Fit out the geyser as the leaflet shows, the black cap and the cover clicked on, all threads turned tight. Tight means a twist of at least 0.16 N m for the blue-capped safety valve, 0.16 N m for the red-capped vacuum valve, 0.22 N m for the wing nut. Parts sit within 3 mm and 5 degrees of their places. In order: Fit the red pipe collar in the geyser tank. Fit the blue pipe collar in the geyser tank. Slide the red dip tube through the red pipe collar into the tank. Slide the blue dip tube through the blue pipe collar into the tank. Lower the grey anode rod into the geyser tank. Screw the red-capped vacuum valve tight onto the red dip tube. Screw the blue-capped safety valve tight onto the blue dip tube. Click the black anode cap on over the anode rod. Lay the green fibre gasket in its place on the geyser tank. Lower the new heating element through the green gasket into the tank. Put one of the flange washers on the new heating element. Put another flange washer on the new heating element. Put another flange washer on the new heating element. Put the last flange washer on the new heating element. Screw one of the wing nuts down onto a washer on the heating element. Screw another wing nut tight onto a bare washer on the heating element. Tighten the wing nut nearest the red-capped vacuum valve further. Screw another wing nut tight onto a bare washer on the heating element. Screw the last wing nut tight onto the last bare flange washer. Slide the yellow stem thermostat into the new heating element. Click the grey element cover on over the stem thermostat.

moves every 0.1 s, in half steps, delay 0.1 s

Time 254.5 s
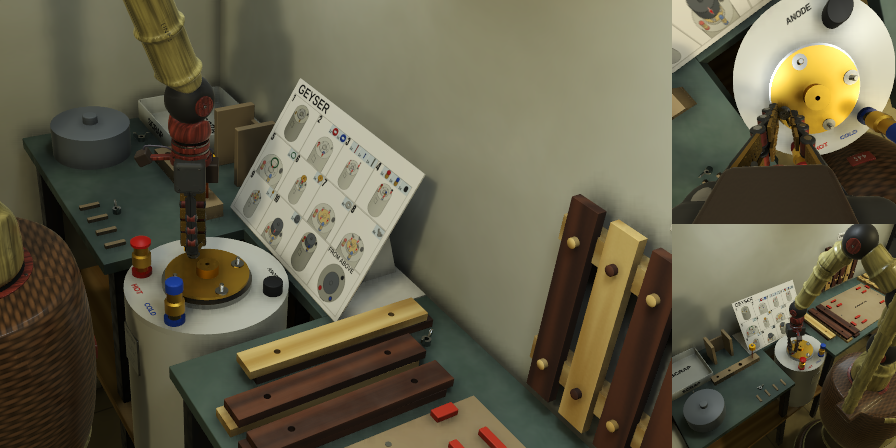C533 R449727585501600500485500401018e413566550

R498498497500624500500
R498498497500624500500
R498498497500624500500
R498496497500624500500
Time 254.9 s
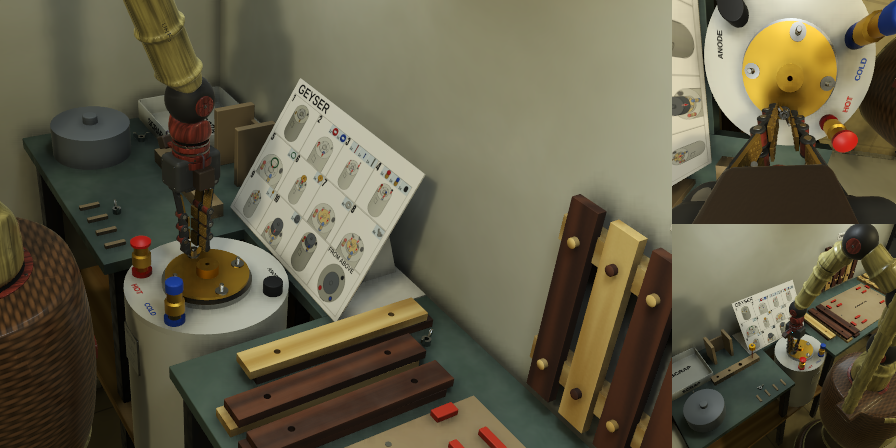C533 R450727585501600499413500450018e413566550

R498496497502622499500
R498496497502622499500
R498496497500624500500
R499496498500598500500
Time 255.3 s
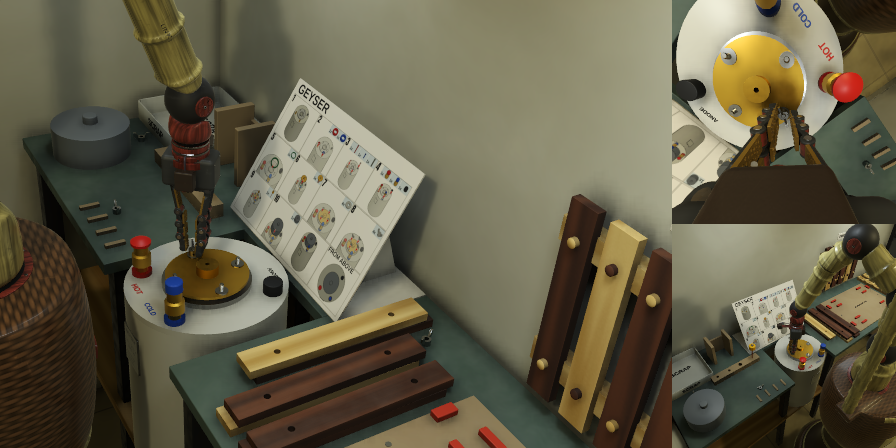C533 R449727585500600500407500537018e413566550

R500498500500550500500
hold
hold
hold
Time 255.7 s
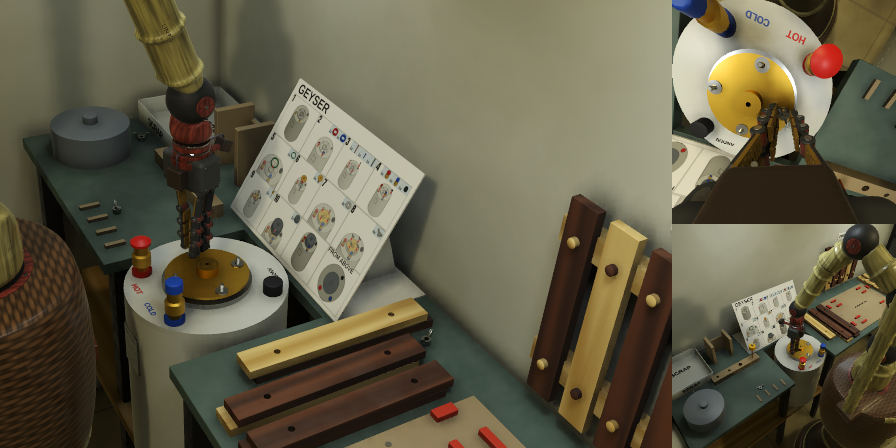C533 R450727585500600499417500556018e413566550

R499496498502500499505
hold
hold
hold
hold
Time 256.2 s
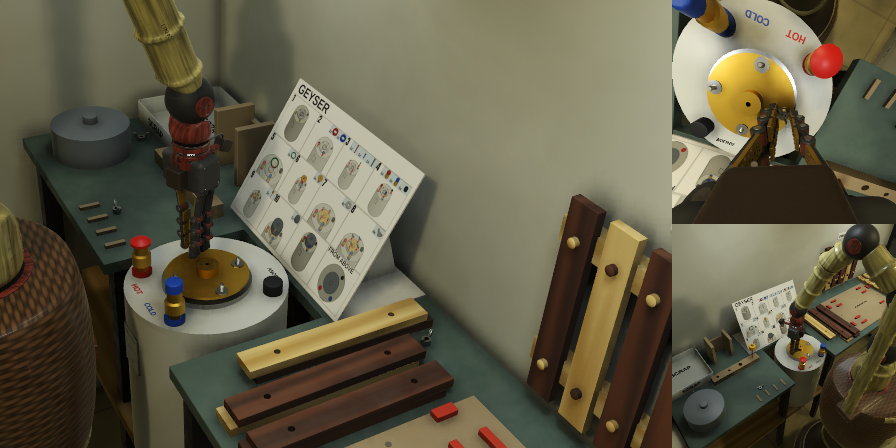C533 R449727585501600500417501556021e413566550

hold
hold
hold
R497478499500496500500
R492460505500492500500
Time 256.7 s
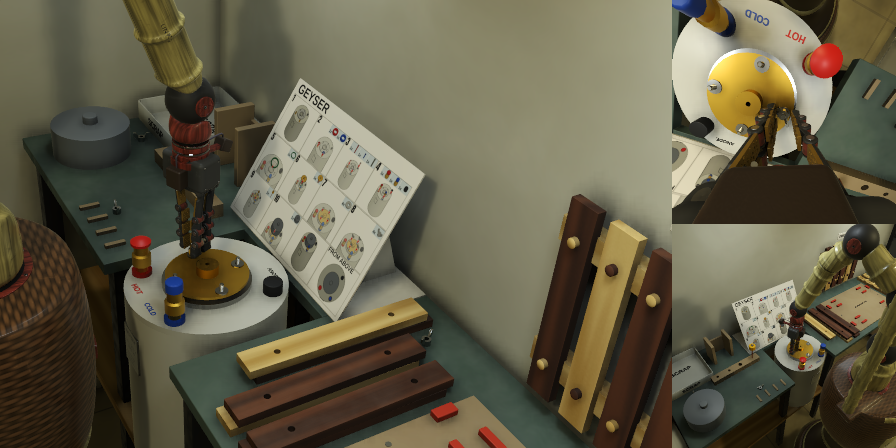C533 R449726585500600500417500556023e412565549

R470454528500480500500
R447464552500470500506
R430480569500464500500
R424494578501464502500
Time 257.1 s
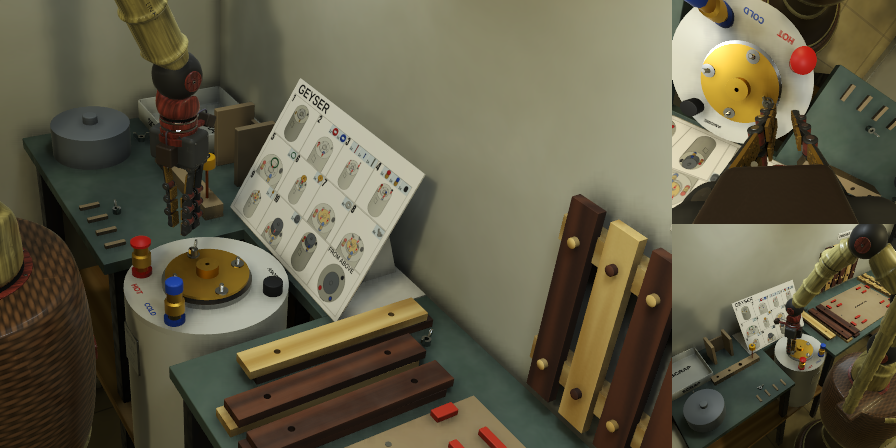C533 R442719593501600500409501542023e406562549

R422502579499464503500
R424504578501466502500
R424504578501466502500
R422506579501466502500
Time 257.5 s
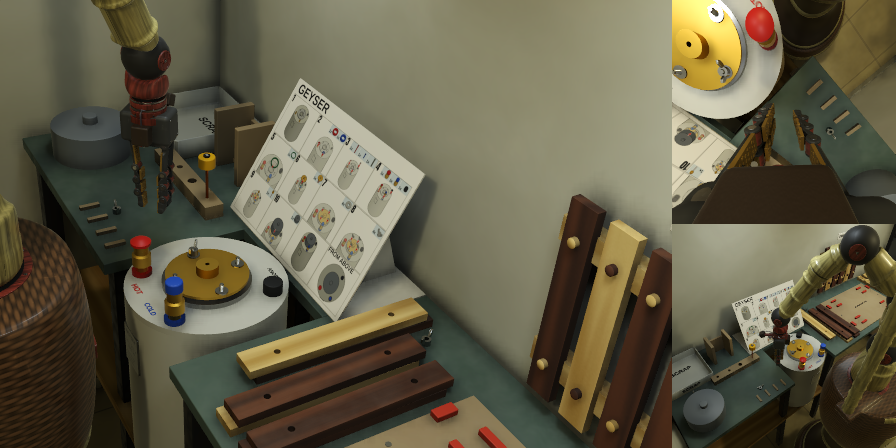C533 R426720610501600499402501518029e399563557

R422512579502466503500
R424520575502468503500
R437526562502472503500
R451530547503476501500
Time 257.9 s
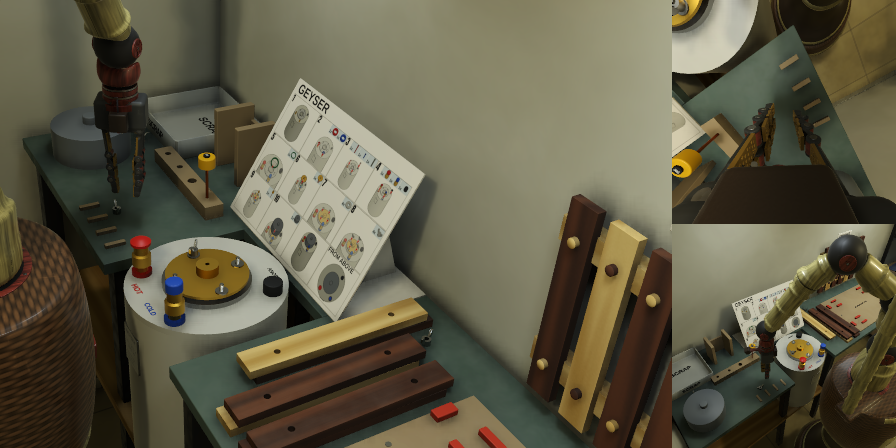C533 R410723627501600499400501494029e393567568

R470528528503484501500
R484524512501490502500
R493516504
R497510499503498501500
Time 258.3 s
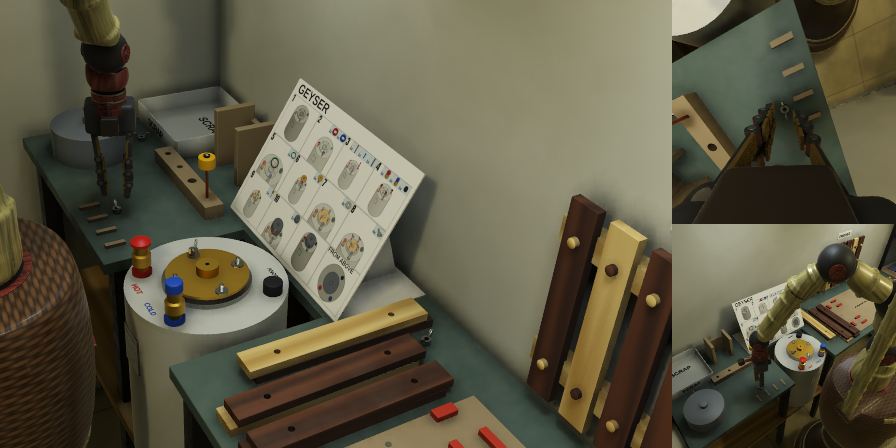C533 R405730633501600499401500483029e391573576

R499504498503498501500
hold
hold
hold
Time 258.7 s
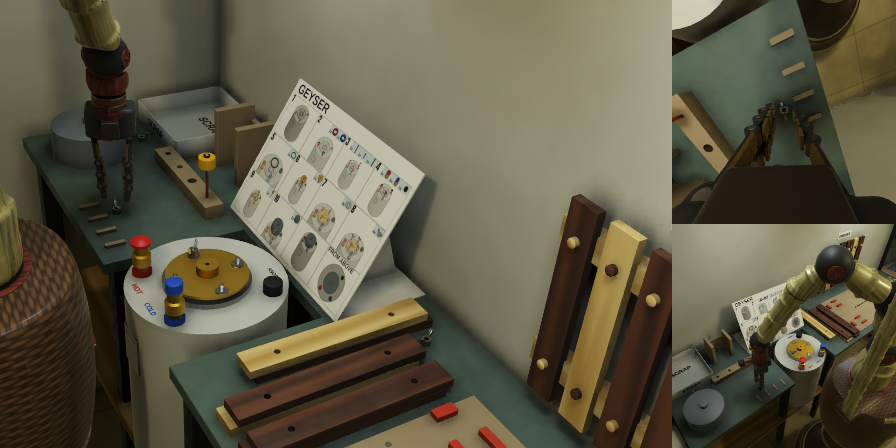C533 R405730633500600500402500482029e391573577

R499508498500504500500
R499522498500506500500
R499532498
R499532498
R501526497
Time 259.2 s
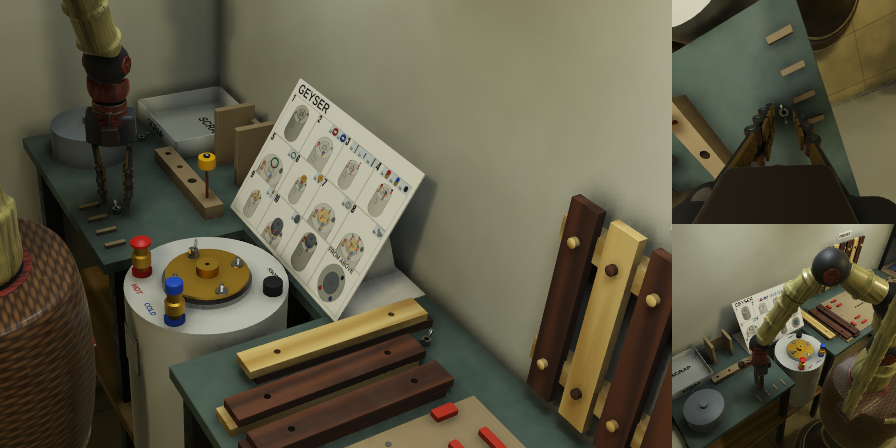C533 R405736633500600500401500484029e392577581

R500520496
hold
R498500497
hold
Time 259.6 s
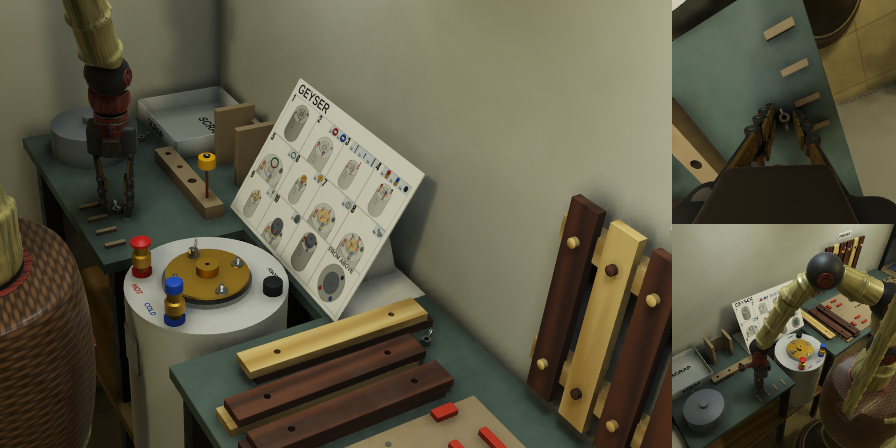C533 R405740633500600500401500485029e392579582

R499496498500500500483
R499496498
hold
hold
hold
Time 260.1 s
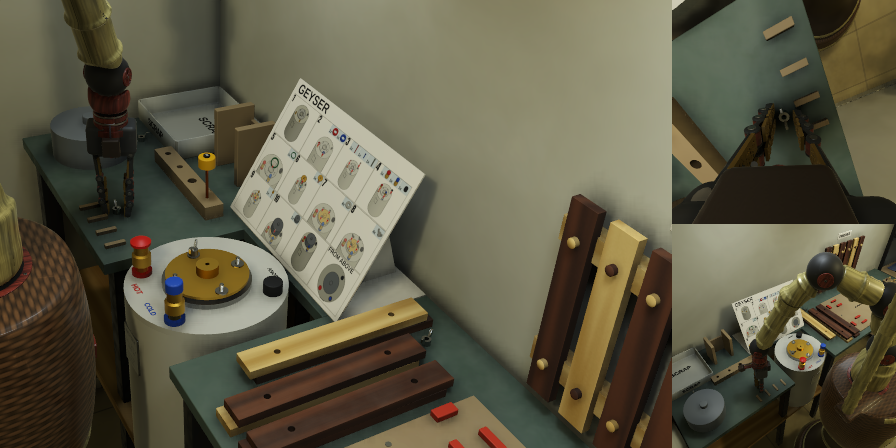C533 R405740633500600500401500484027e392579582

hold
hold
hold
hold
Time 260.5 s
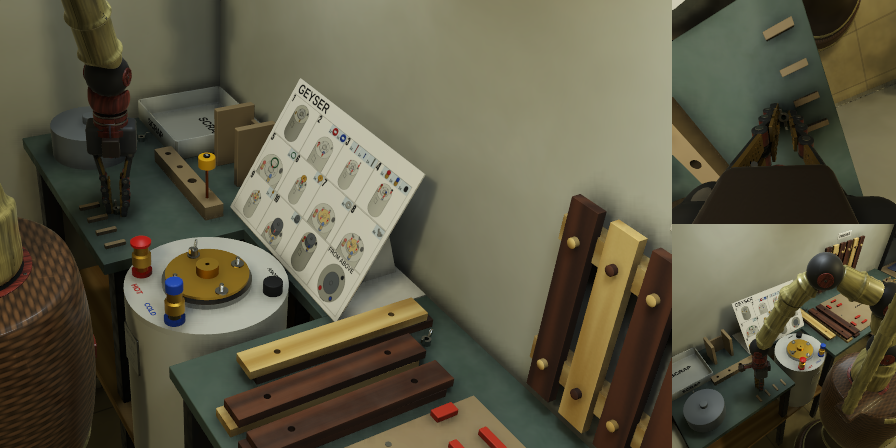C533 R405740633500600500401500485015e392579582

R501496497500500500496
hold
hold
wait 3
R503480493500486500500
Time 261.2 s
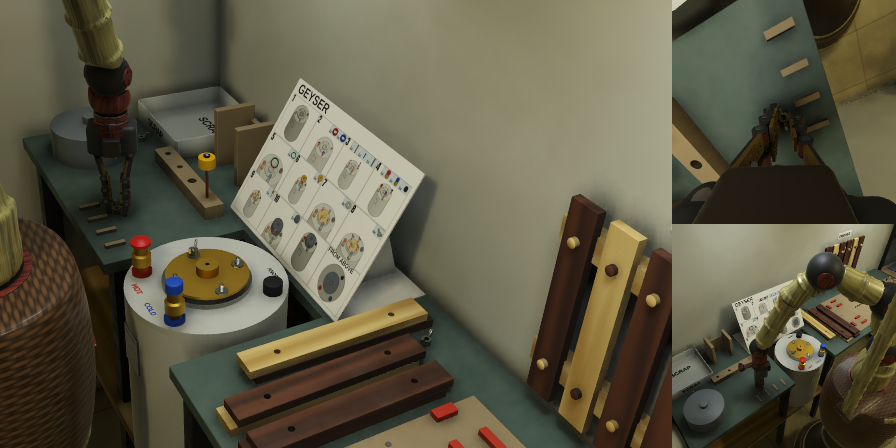C533 R405740633500600500401500485015e392579582

R508462486500468500500
R523448469500442500500
R539448450500420500500
R552456435500410500500
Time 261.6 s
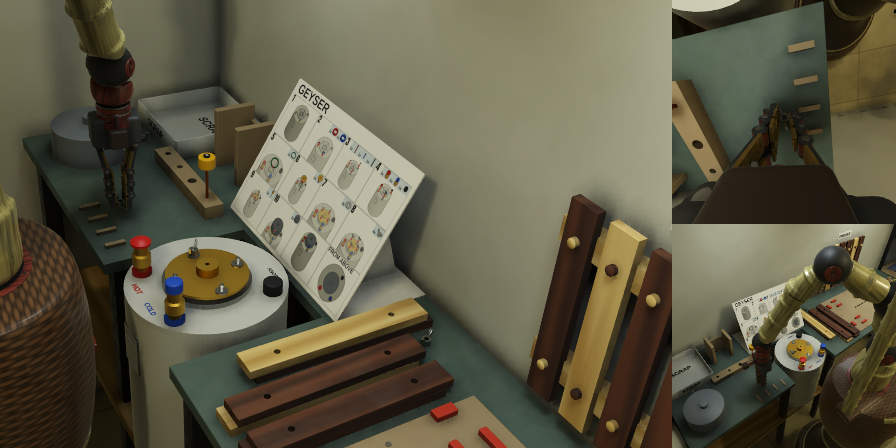C533 R408732629500600500411500455015e393575577

R556464427500406500500
R560472423497406499500
R564474421497406499500
R566478417499404498500
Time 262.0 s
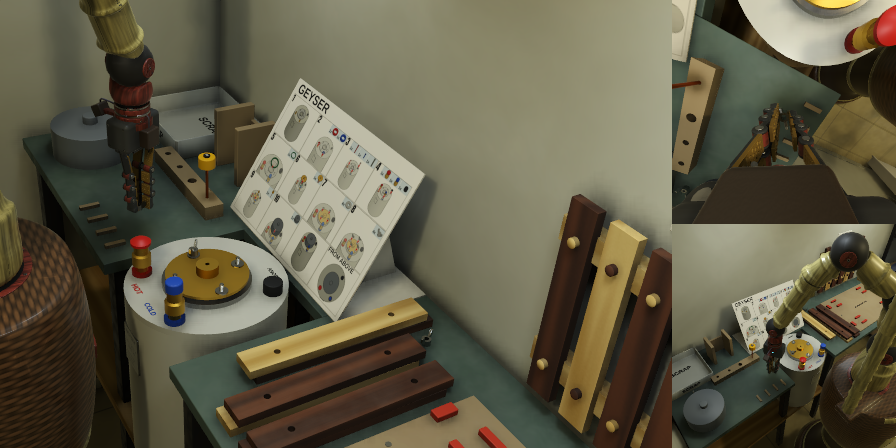C533 R422725611500600501466501406015e399566562

R568480416499404498500
R568482413499406498500
R569482415497406499500
R569484415498406497500
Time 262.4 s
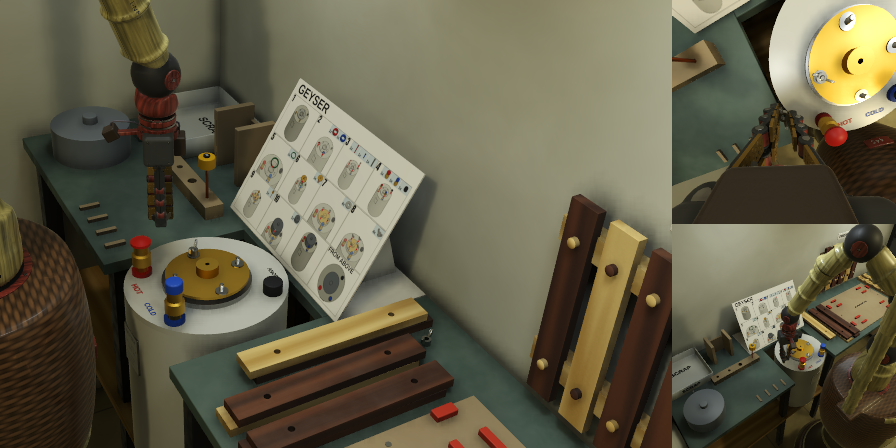C533 R435722596500600501525501403015e403563553

R569484415498404497500
R568486416499404498500
R569488417497406499500
R567494418496406498500
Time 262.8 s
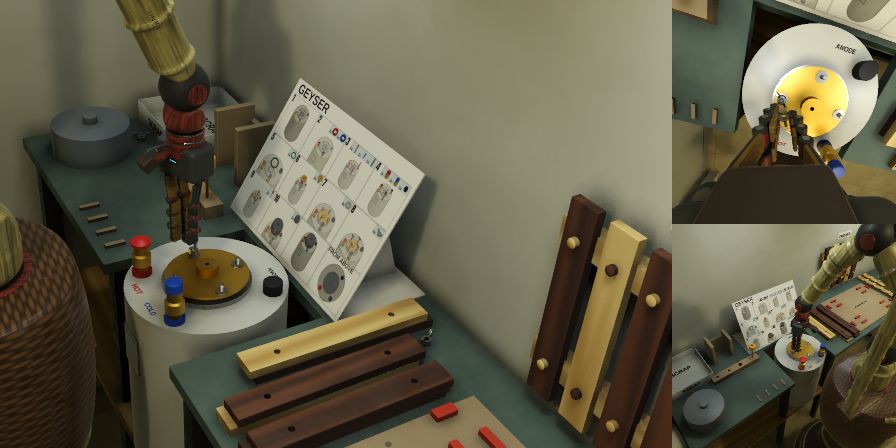C533 R449719578499600501581501441015e408560543

R565498422498406497500
R555504433499414498500
R545512444499426498500
R531516462499444498500
